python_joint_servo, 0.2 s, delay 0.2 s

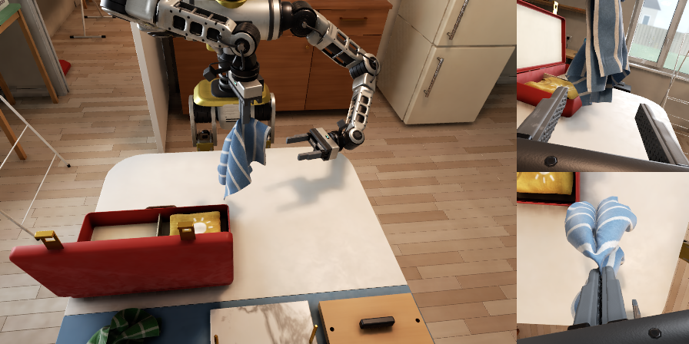R joints 119 10 -110 92 119 -76 147, 410 12 319, 0 0 -100, -96 -29 0, 2. L joints 1 58 -34 96 164 -56 -121, 367 174 171, 25 -96 7, -97 -26 0, 74. Torso joints 473. Base. Camera 1170 -54 841, -72 10 -68, 11 99 3
right.servo_j([2.080, 0.170, -1.917, 1.600, 2.079, -1.335, 2.559])
right.gripper.move(0.002)
left.servo_j([0.025, 1.017, -0.591, 1.681, 2.860, -0.982, -2.115])
left.gripper.move(0.074)
torso.move(0.473)
base.move(0.000, 0.000, 0.000)

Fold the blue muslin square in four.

right.servo_j([2.083, 0.170, -1.923, 1.598, 2.083, -1.332, 2.590])
right.gripper.move(0.000)
left.servo_j([-0.001, 0.931, -0.536, 1.632, 2.829, -1.043, -2.112])
torso.move(0.474)
